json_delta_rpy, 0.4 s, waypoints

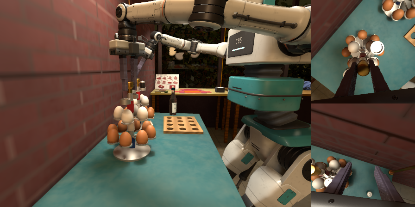R 611 -360 313, 50 2 -87, 5 -100 1, 59. L 587 73 271, 0 0 -100, -70 -71 0, 31. Base. Camera 483 698 339, 1 -98 -21, -100 0 -1

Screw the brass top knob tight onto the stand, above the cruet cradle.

{"right": {"position": {"x": 0.2, "y": -0.1, "z": -0.4}}, "left": {"position": {"x": -0.1, "y": 0.0, "z": -3.8}, "rotation": {"roll": 0.0, "pitch": 0.0, "yaw": -8.5}, "grip": 0.19}, "base": {"forward": -0.1, "left": 0.0, "turn_left": 0.0}}
